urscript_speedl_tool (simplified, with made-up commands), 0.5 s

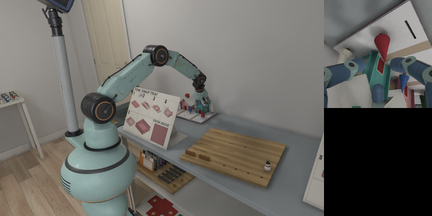R 205 596 1435, 11 91 41, -95 -3 32, 38, tips 0 -27 147, 23 13 147, -24 14 147. Base. Camera 701, -4 38 93, 99 10 0

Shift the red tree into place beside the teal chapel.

speedl(in_tool([0.007, 0.007, 0.002, 0.01, 0.02, -0.02]), a=5)
rq_move(186)
set_thumb([0.000, 0.000, 0.000])
set_index([0.000, 0.000, 0.000])
set_middle([0.000, 0.000, 0.000])
set_base([0.000, 0.000, 0.000])
